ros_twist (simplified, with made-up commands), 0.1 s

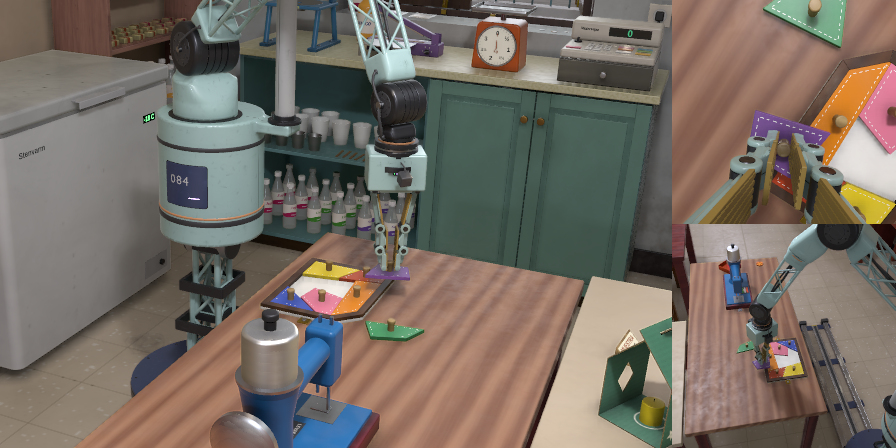R 407 663 89, 0 1 -100, 44 -90 -1, 14. Camera 2113 1201 851, -87 -34 -36, -38 93 4

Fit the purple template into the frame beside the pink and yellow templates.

twist: {linear: {x: 0.032, y: -0.100, z: 0.001}, angular: {x: -0.01, y: 0.04, z: 1.34}}
gripper: {position: 0.000}
